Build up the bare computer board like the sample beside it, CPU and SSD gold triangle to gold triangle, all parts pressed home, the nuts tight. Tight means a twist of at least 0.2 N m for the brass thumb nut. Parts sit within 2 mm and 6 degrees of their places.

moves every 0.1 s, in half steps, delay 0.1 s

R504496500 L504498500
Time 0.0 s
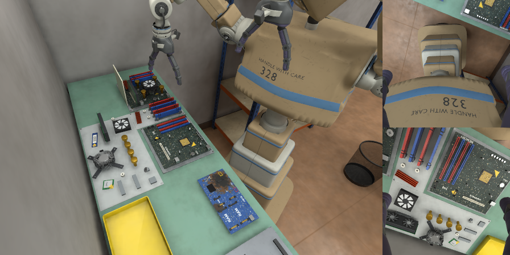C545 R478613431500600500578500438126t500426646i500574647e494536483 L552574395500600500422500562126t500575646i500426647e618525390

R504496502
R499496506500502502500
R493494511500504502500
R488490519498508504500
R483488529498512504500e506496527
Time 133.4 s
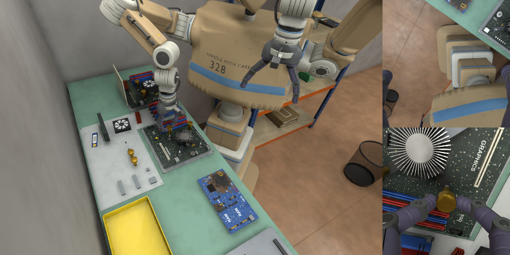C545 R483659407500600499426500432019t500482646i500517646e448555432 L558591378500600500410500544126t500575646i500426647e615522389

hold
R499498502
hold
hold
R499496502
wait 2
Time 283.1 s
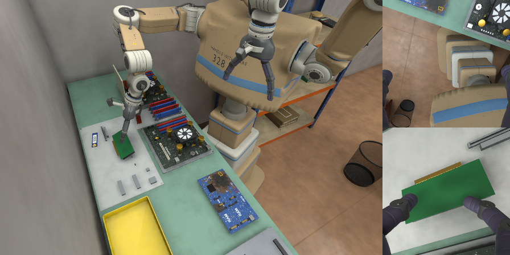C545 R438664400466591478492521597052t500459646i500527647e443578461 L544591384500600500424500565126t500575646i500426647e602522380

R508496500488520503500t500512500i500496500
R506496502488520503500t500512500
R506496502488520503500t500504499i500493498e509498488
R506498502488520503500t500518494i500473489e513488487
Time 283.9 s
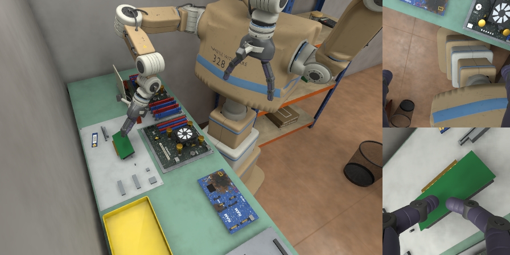C545 R439663400455585472519540590002t500486642i500505641e445576457 L544591384500600500424500565126t500575646i500426647e602522380

R506498502486518503500
R508498500486518503500
R506498502484520501500e515500483
R506498502484518501500e519492481
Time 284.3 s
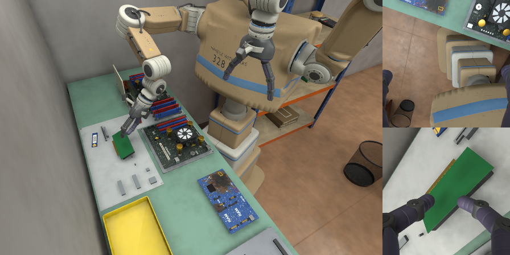C545 R440663400449580470529550582027t500478646i500521647e448576454 L544591384500600500424500565126t500575646i500426647e602522380

R506498502484518503500
R506500502484518503500
R506502502484516501500e517502483
R506502502484516501500e523496479
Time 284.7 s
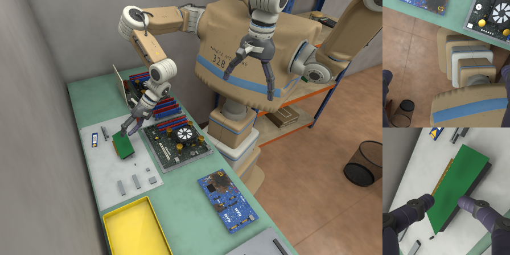C545 R441664400444576467539559570027t500478646i500522647e452576451 L544591384500600500424500565126t500575646i500426647e602522380

R506502502484516501500
R506502502484516501500
R506502502484516501500e523506479
R504504502482516503500e531500476
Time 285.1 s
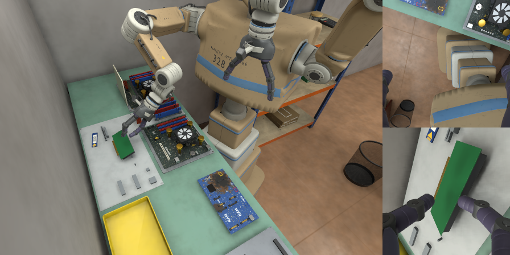C545 R442665400439571465546567558027t500478646i500522647e455576447 L544591384500600500424500565126t500575646i500426647e602522380

R506502502482516503500
R506504502482514501500e523512481
R506504502484512499500e525506481
R504504502486512501500
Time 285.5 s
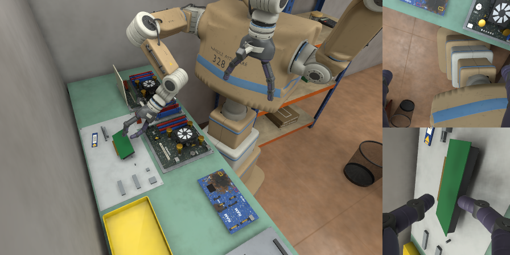C545 R443666400434566463551575543027t500478646i500522647e461577442 L544591384500600500424500565126t500575646i500426647e602522380

R504504502490508501500
R502504504494506500500
R502506504496504500500
R502506502496502500500
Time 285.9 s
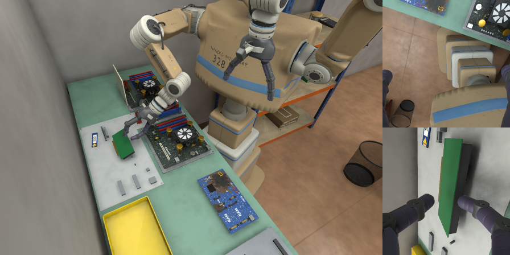C545 R443667401432563463553577535027t500478646i500522647e465579440 L544591384500600500424500565126t500575646i500426647e602522380

R502504502496502500500
R502504502496504500500
R502506502494504502500
R502504502
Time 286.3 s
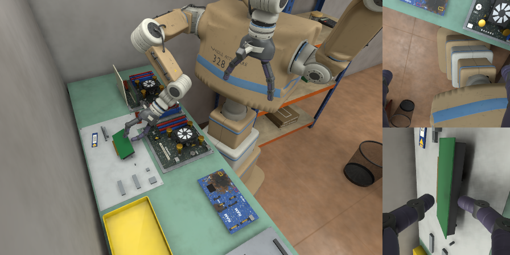C545 R443669400431562462554578531027t500478646i500522647e465581439 L544591384500600500424500565126t500575646i500426647e602522380

R502502502498502500500
hold
hold
hold
R500506504
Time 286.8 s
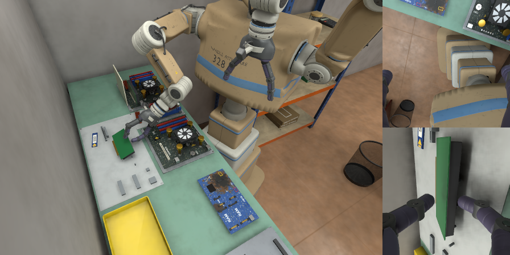C545 R443670400431562462554579530027t500478646i500522647e466583439 L544591384500600500424500565126t500575646i500426647e602522380

R496512504
R492510502
R490506497
R488502495498500500500
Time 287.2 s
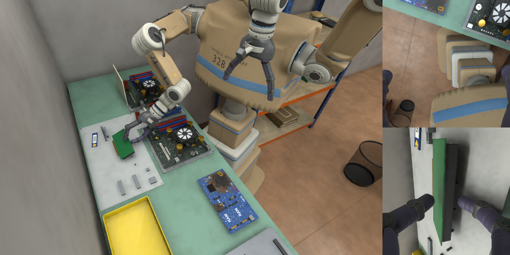C545 R442672400431561462554579530027t500478646i500521647e466584439 L544591384500600500424500565126t500575646i500426647e602522380

R490500495t500505500i500496500
R492498500i500496500
Rt500505500i500501500
R500498502t500505500
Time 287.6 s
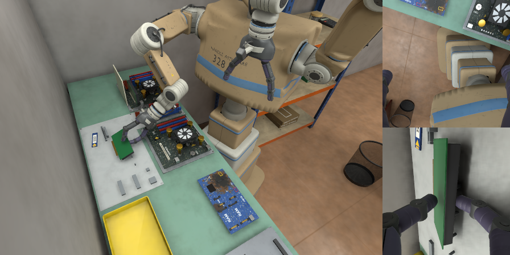C545 R440672399431561462554579529020t500482646i500518647e464585440 L544591384500600500424500565126t500575646i500426647e602522380

Rt500505500
Rt500505500
Rt500505500
Rt500501500i500499500
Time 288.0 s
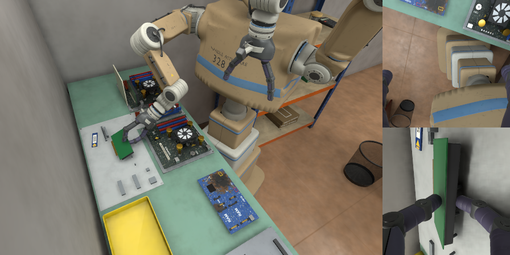C545 R440672399431561462554579529015t500487646i500519646e464585440 L544591384500600500424500565126t500575646i500426647e602522380

Rt500509495i500485494
R502498502t500519490i500471487
Rt500525485i500463479
Rt500524486i500465480
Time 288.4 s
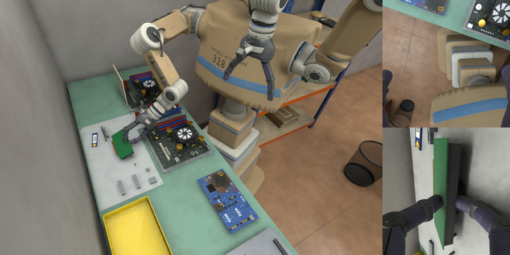C545 R440672399431561462554579529011t500489645i500517646e464585440 L544591384500600500424500565126t500575646i500426647e602522380

Ri500465480
hold
Rt500523487
R502496502t500528483i500459474
R502492502t500538472i500448456
R502484502t500539470i500447453
R502474502i500447453e500478502
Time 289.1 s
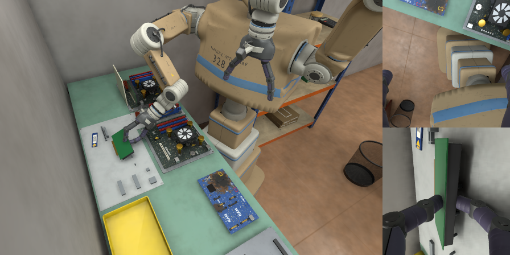C545 R440672399431561462554579529009t500490645i500516645e464584440 L544591384500600500424500565126t500575646i500426647e602522380

R500466502502500498500i500447454e498466504
R502458502507500488500
R504452502513500475500
R506450500524500459500
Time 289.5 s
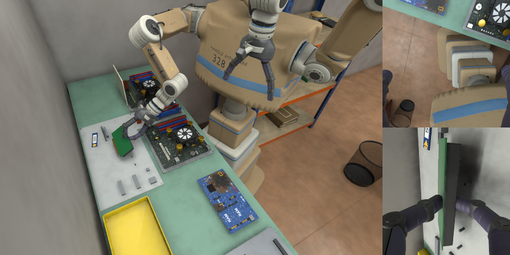C545 R440666399433564463556577531009t500490645i500515644e463577441 L544591384500600500424500565126t500575646i500426647e602522380

R508452496529500447500
R508462496523500453500
R506474496514500469500
R504486498507500484500
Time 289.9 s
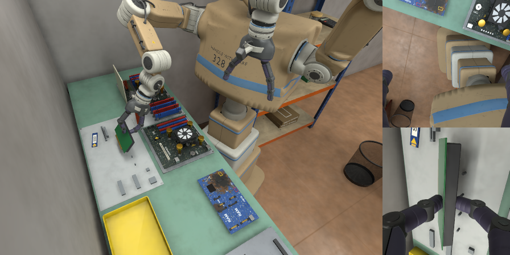C545 R442658399457587476576549542009t500490645i500515644e452565453 L544591384500600500424500565126t500575646i500426647e602522380

hold
hold
R510486501502500498500
R522476495504500492500
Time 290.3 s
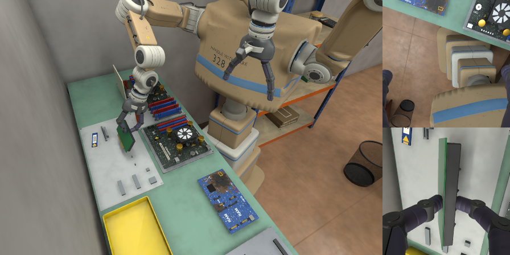C545 R443657399463591479580542543009t500490645i500515644e451564455 L544591384500600500424500565126t500575646i500426647e602522380

R551476487511500479500
R579486478518500467500
R600492471522500459500
R606496470524500457500
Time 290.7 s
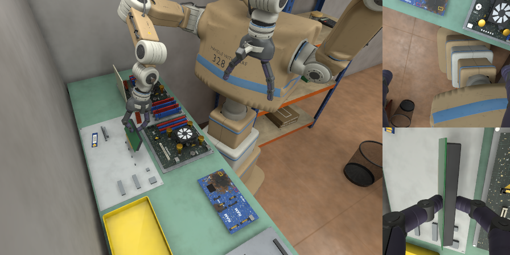C545 R453654396477596487585527546009t500490645i500515644e455563452 L544591384500600500424500565126t500575646i500426647e602522380

R606500472524500457500
R591504477522500461500
R563514485514500473500
R536520492507500484500
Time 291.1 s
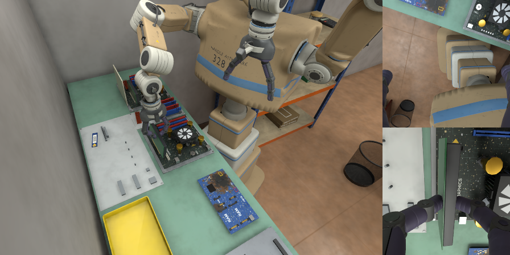C545 R475654390506600504588492547009t500490645i500515644e468569440 L544591384500600500424500565126t500575646i500426647e602522380

R512512501
hold
R500498504
hold
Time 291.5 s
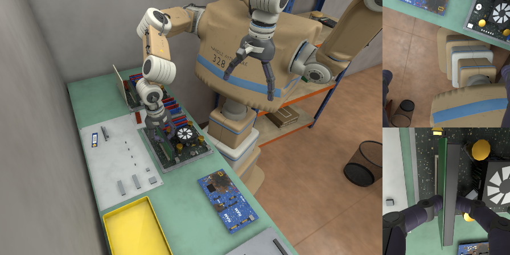C545 R480657389513599508587485547009t500490645i500515644e472572437 L544591384500600500424500565126t500575646i500426647e602522380

hold
R500498504498500500500
R498502504496500498500
R498504504
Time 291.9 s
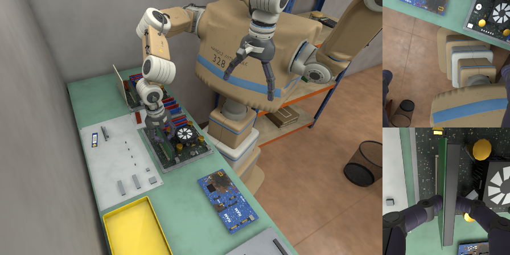C545 R480658389513599507587485547009t500490645i500515644e471572438 L544591384500600500424500565126t500575646i500426647e602522380

R500508504
R502508504
R502508504
hold
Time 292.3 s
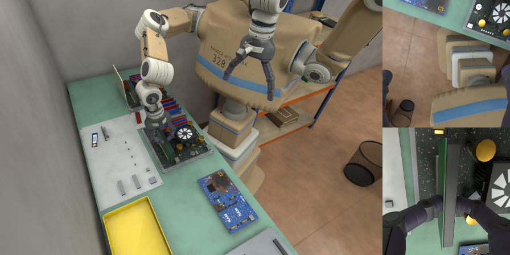C545 R480660389514599506587485547009t500490645i500515644e470574438 L544591384500600500424500565126t500575646i500426647e602522380

hold
hold
R500496504
R500492504
hold
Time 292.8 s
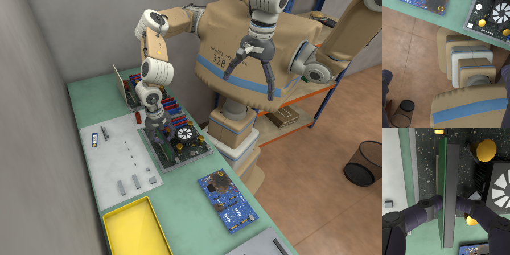C545 R479660389514599506587485547009t500490645i500515644e470574438 L544591384500600500424500565126t500575646i500426647e602522380

hold
hold
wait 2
R500496504
hold
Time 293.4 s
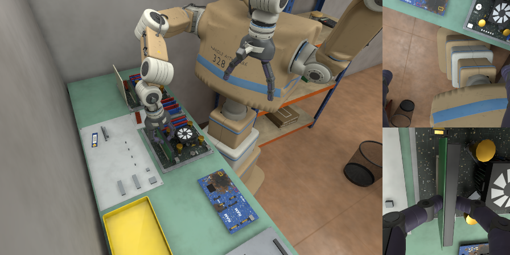C545 R479659389514599506587485547009t500490645i500515644e470574438 L544591384500600500424500565126t500575646i500426647e602522380

hold
R500496506502500502500
R502496506504500502500
R502498504
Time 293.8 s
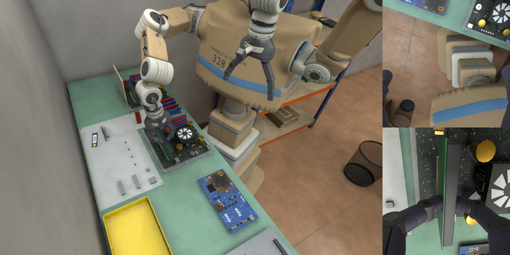C545 R479659389514599507587485547009t500490645i500515644e470573438 L544591384500600500424500565126t500575646i500426647e602522380

R502500504
hold
R500500504
R500500504
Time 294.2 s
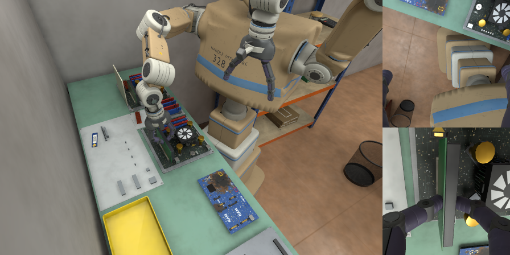C545 R479660389513599508587485547009t500490645i500515644e471574437 L544591384500600500424500565126t500575646i500426647e602522380

hold
hold
R500504504
R500512504
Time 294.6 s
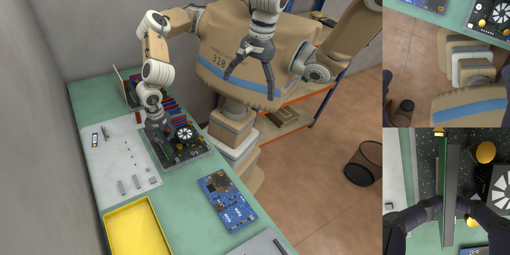C545 R479660389513599508587485547009t500490645i500515644e471574437 L544591384500600500424500565126t500575646i500426647e602522380

R500518506
R500522506t500538470i500447456
R502522506
R502520506
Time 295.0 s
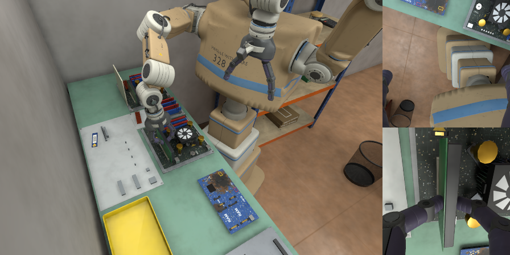C545 R479661389513599507587485547008t500491644i500516644e471575437 L544591384500600500424500565126t500575646i500426647e602522380

R502506506
R502494506
R502494506
hold
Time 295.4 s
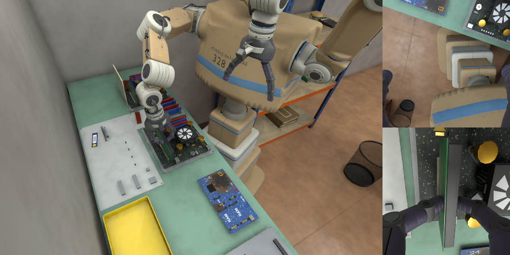C545 R479661389513599508587485547008t500492643i500516644e471575437 L544591383500600500424500565126t500575646i500426647e602522380

hold
hold
Rt500530480i500455470
Rt500511495i500482493
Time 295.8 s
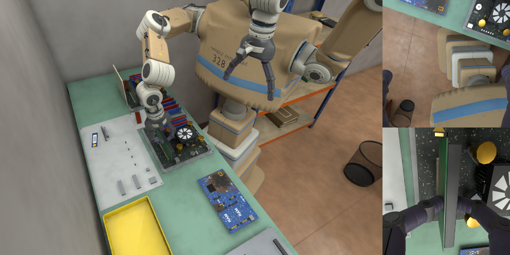C545 R479660389513599508587485547008t500491644i500516645e471574437 L544591384500600500424500565126t500575646i500426647e602522380

Rt500499500i500500501
Rt500497499i500503500
Rt500496499i500504500
Rt500489500i500508500
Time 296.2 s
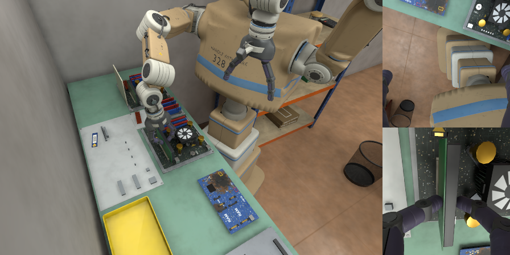C545 R479660389513599508587485547015t500488644i500519645e471574437 L544591384500600500424500565126t500575646i500426647e602522380

Rt500488502i500508501
Rt500492502i500503501
R502494504
R502484504t500499501
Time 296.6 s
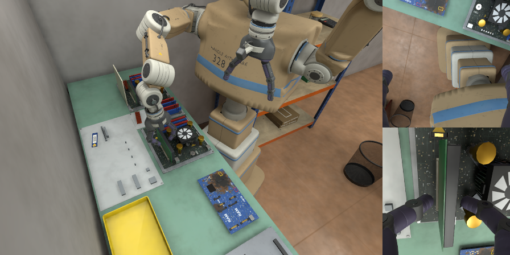C545 R479660389513599508587485547032t500476646i500525646e471574437 L544591384500600500424500565126t500575646i500426647e602522380

R502474504
R502470504498500504500
R504472504495500510500
R506484506491500518500
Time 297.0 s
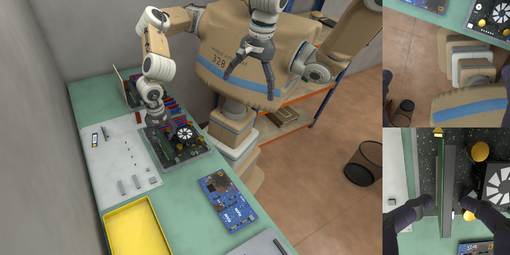C545 R479655389511599507587487547032t500476646i500524646e471571438 L544591384500600500424500565126t500575646i500426647e602522380

R508496506487500521500e489480511
R506498504491500516500
hold
hold
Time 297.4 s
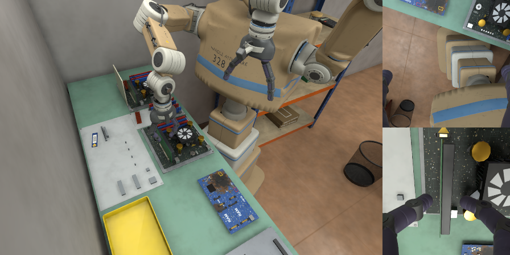C545 R480655390499600500588500548032t500476646i500524646e469567440 L544591384500600500424500565126t500575646i500426647e602522380

hold
Rt500506500i500496501
R500494504
Rt500506500i500495500
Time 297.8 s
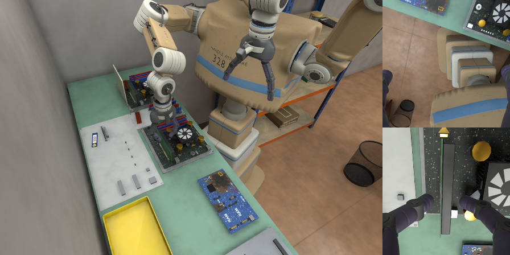C545 R480655390500600501588500548028t500479646i500523647e469567440 L544591384500600500424500565126t500575646i500426647e602522380

Rt500506500i500494500
R502498502t500506500i500494500
Rt500506500i500494500
Rt500506500i500494500
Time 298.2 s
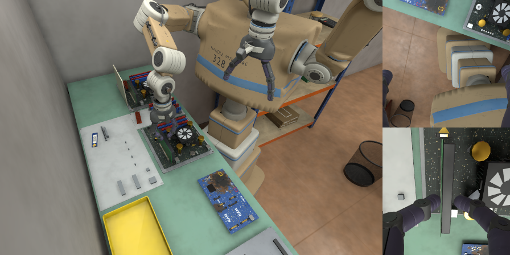C545 R480654390500600501588500548014t500486646i500516647e469567440 L544591384500600500424500565126t500575646i500426647e602522380

Rt500506500i500494500
Rt500506500i500494500
R500500504t500505500i500494500
R500508504i500494500
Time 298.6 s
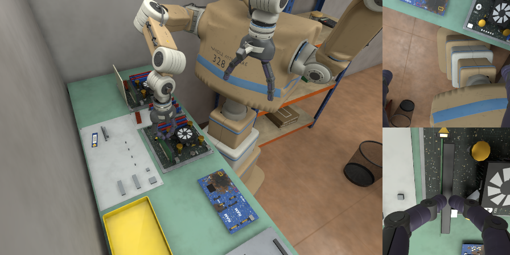C545 R480654390500600501588500548000t500493646i500510647e469567440 L544591384500600500424500565126t500575646i500426647e602522380

R500518504t500512494i500482491
R502524502t500515492i500476487
R504530504t500527482i500460470
R504530506t500539467i500446442
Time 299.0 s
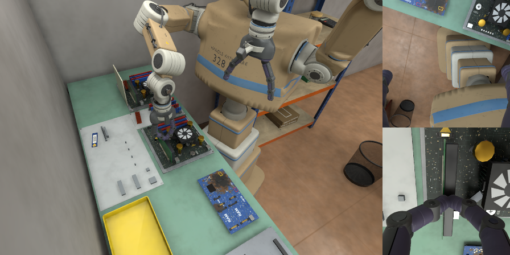C545 R480656389499600500588501547000t500497644i500508647e469568440 L544591384500600500424500565126t500575646i500426647e602522380

R506524506t500538467
R508504506t500537468i500447444
R506482506i500447446
R504480506i500447445
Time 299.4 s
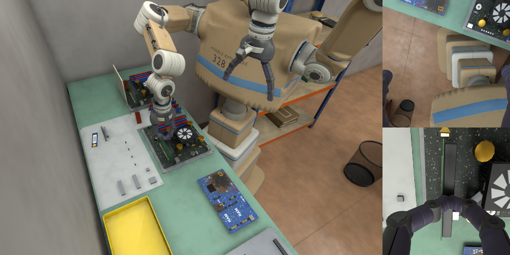C545 R480656389500600501588500548000t500499643i500507646e469568440 L544591384500600500424500565126t500575646i500426647e602522380

R502486504t500536469i500446443
Ri500446443
hold
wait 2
R502488504t500532474i500450452
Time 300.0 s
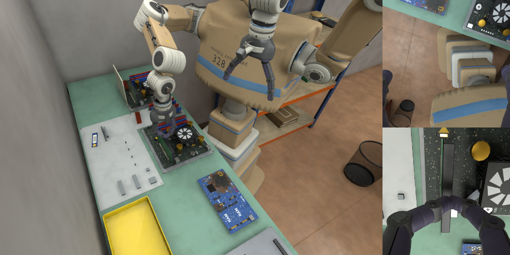C545 R480654390500600501588500548000t500499643i500507646e469567440 L544591384500600500424500565126t500575646i500426647e602522380

R502480504t500527479i500454461
R500482504t500522484i500461470
Rt500516489i500468478
Rt500510493i500476486
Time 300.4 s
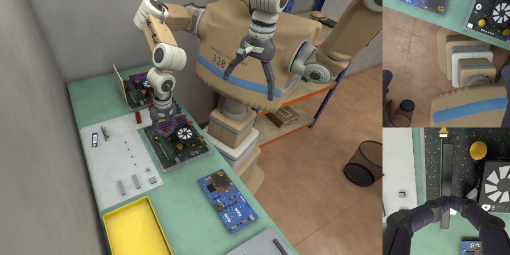C545 R480651390500600501588500548000t500499643i500507647e470565441 L544591384500600500424500565126t500575646i500426647e602522380

Rt500505496i500486492
Rt500499499i500496498 B500500501
Rt500497500i500499499 B504502511
Ri500499500 B511504528
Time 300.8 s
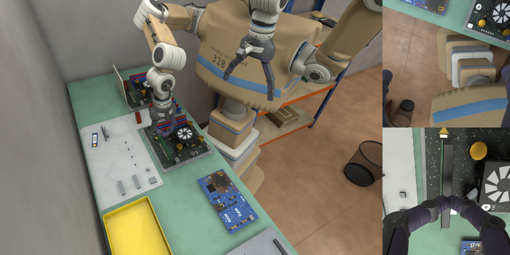C545 R480651390500600501588500548000t500495643i500507646e470565440 L544591384500600500424500565126t500575646i500426647e602522380

B516507543
R500500498500500500500t500494501i500502501 L500500496 B518508549
Ri500502501 B515507542
Rt500496501i500501501 B510504526
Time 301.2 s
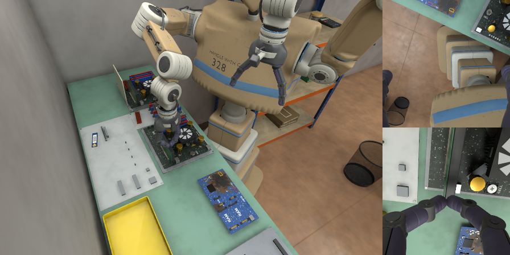C545 R486652375500600501582500557000t500492644i500508647e471565425 L551591376500600500417500556126t500575646i500426647e609522379

Rt500498501i500499501
R498496508i500498500
Rt500500501i500497500
Rt500509495i500481489
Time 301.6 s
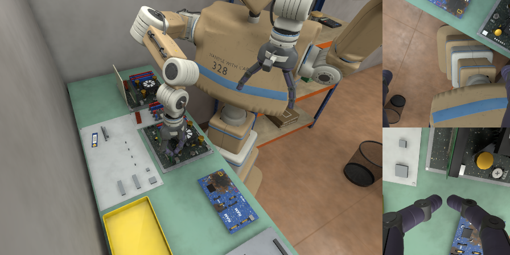C545 R490651370499600500579500561005t500487645i500508648e471565418 L554591374500600500415500552126t500575646i500426647e612522379

Rt500526484i500460469
Rt500501501i500502501
Rt500497502i500505503
Rt500497502i500505503
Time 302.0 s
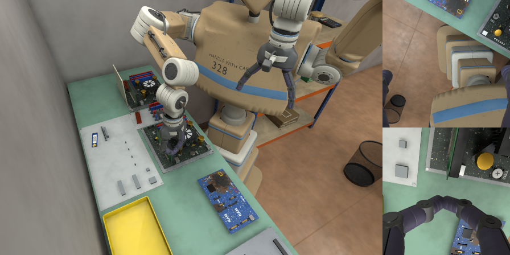C545 R490651369500600500579500561000t500490643i500501644e472565418 L554591373500600500415500552126t500575646i500426647e612522379

Rt500500501
Ri500501500
hold
Rt500492503i500509503
Rt500475506i500532507
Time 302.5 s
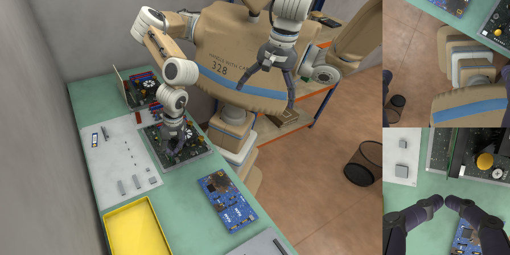C545 R490651369500600500579500561001t500489646i500506647e471565418 L554591373500600500415500552126t500575646i500426647e612522379

Rt500450503i500552504
Rt500449498i500555498
Rt500467496i500539494
Rt500484496i500522494
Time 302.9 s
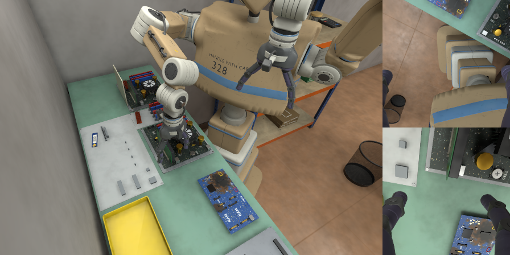C545 R490651369500600500579500561106t500436650i500559652e471565418 L554591373500600500415500552126t500575646i500426647e612522379

Rt500492497i500510496
Rt500494498
R499498504t500503499i500496499
R492498507500502500500t500513500i500489500
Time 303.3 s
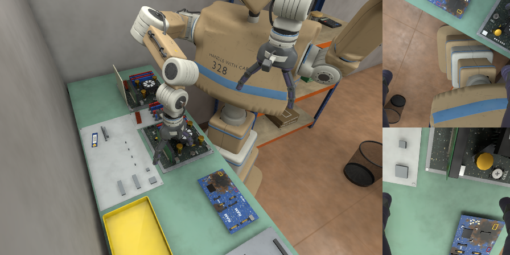C545 R490651369500600500579500561126t500425646i500573647e471565418 L554591373500600500415500552126t500575646i500426647e612522379

R483498511500506500500i500489500
R479500512500508500500t500510499i500490499
R475500513500508500500t500507499i500490499
R463500519500512500500t500505500i500489500
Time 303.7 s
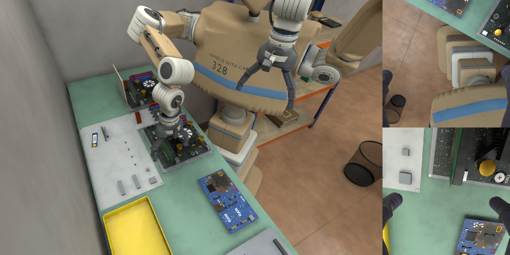C545 R487652371500600500582500557103t500440646i500559647e469565419 L554591373500600500415500552126t500575646i500426647e612522379

R452502523500516500500t500505500i500488500
R446502525500518500500t500506500i500488497e460494522
R443502527500518500500t500507500i500488494e462490525
R443500527500518500500t500508500i500487487e462496525
